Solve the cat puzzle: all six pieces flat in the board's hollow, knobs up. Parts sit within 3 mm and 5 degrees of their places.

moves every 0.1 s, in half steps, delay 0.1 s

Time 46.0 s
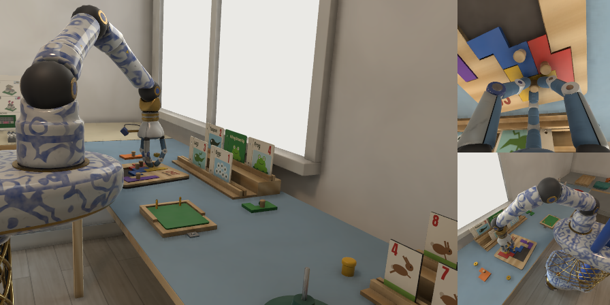C513 R435590606504600497518502598015t500485646i514508646m486508647e400479551

R500496498
R500494498
R500486500t500499500
R500476496
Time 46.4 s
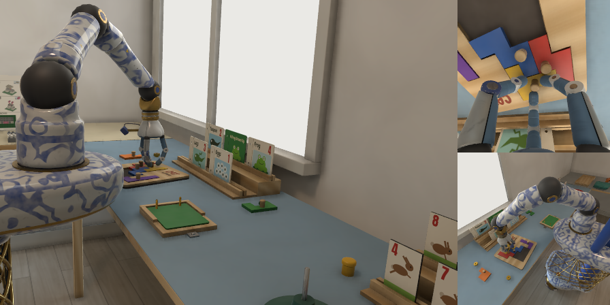C513 R435589606504600497518502598025t500479646i518510646m482510647e400478551

R503462478500496500500
R509452452500494500500
R517452413500490500500
R523458377500484502500
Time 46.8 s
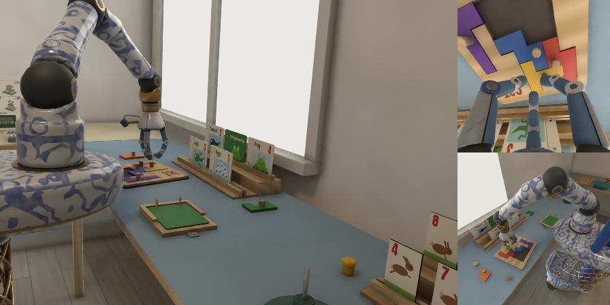C513 R437580598504600498515501599026t500479646i518510646m482510647e400470546

R530472362500482502500e518422427
R536488360498482502500
R542496366498482502500
R552498373498482502500
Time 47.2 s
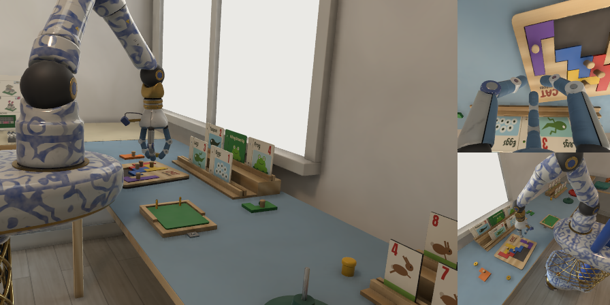C513 R444575569503600500501500600026t500479646i518510646m482510647e405453530

R561500381496480502500
R568502392498480502500
R580502405498482500500e552492467
R591500413498482500500e553502477
